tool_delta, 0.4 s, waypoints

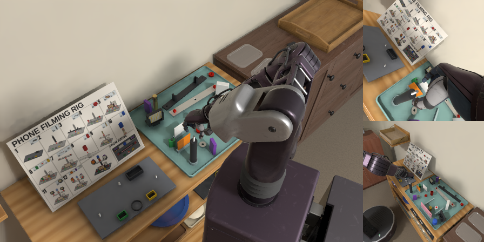R 34 993 798, 0 100 -1, -84 1 54, 28, tips 13 12 105, 12 67 105, 6 37 62, -9 33 55, -18 33 50. Base. Camera 1184, -1 76 65, 100 1 0

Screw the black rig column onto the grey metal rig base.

R499501549500500500499t500500500i500500500r500500500l500500500 B500500500
